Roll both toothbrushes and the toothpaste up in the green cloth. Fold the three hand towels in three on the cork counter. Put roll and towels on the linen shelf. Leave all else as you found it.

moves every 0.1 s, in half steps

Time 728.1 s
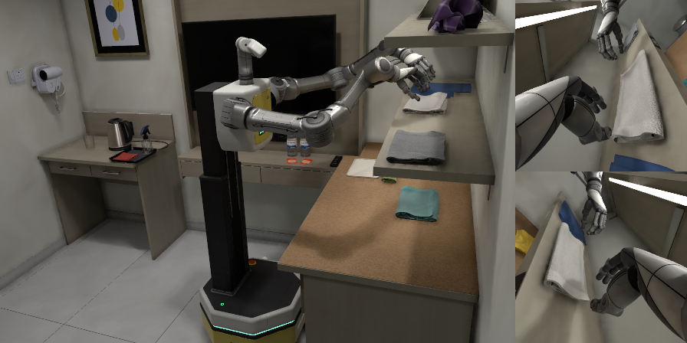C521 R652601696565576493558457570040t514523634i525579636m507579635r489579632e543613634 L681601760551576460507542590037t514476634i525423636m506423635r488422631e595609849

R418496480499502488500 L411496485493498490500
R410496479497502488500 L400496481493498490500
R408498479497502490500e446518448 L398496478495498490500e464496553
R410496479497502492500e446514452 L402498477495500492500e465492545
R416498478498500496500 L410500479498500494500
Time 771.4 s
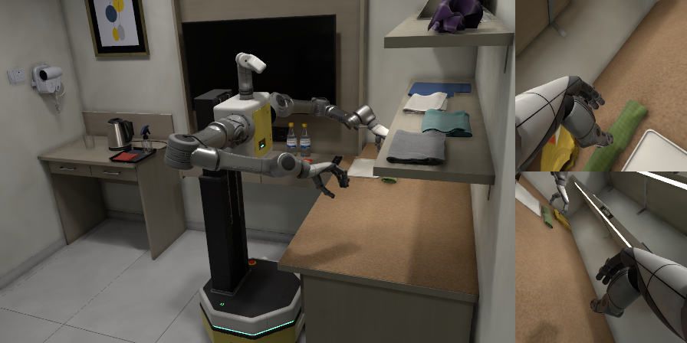C521 R560666623555584494575454548039t514522634i525578635m506579636r489579631e429615605 L646692775517598497431515571060t512487634i525411635m506411636r488410631e575651870

R494506494502502504500 L527534536501464512500
R495506492502504502500 L527534536499464512500
R496504494502504502500 L524532532499466512500
R494502496 L520528529499470510500
R494500496502502502500 L516520521498476506500
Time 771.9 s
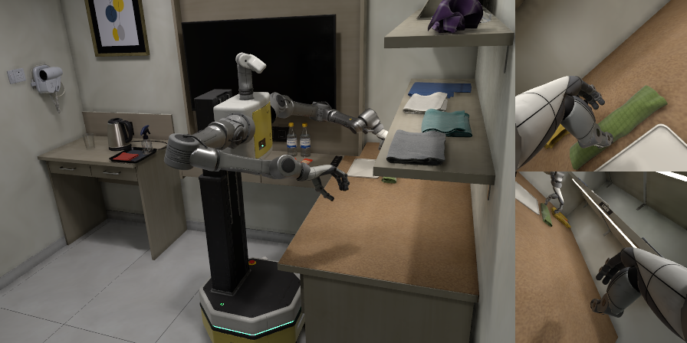C521 R559668621552585495577455545039t514522634i525578635m506579636r489579631e429615605 L653701784505600499410505544060t512487634i525411635m506411636r488410631e575657868

R496500498 L509512515500484504500
L505504508500492502500
hold
hold
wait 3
R498498500 L500498500
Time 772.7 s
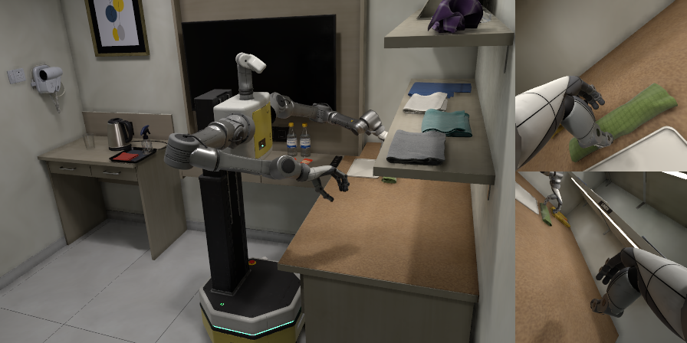C521 R559668621552585495578455544039t514522634i525578635m506579636r489579631e429615605 L655703786503600499407503537060t512487634i525411635m506411636r488410631e575658867

hold
R496498500 L500500500
hold
hold
L498502500
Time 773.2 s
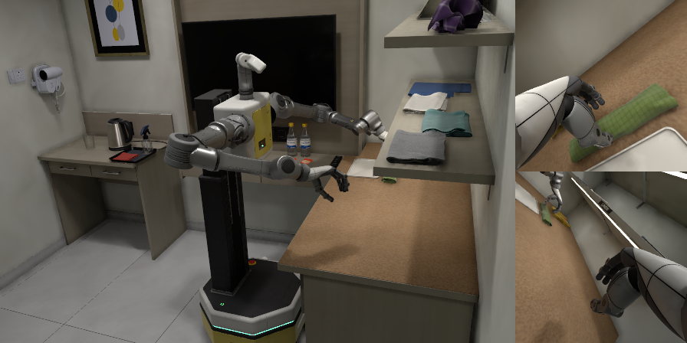C521 R559669620552585495578455544039t514522634i525578635m506579636r489579631e429615605 L655703786503600499407503537060t512487634i525411635m506411636r488410631e576659867

L498506500t500501500m500499500
L498514502
L498520502
L496526502
L496528502
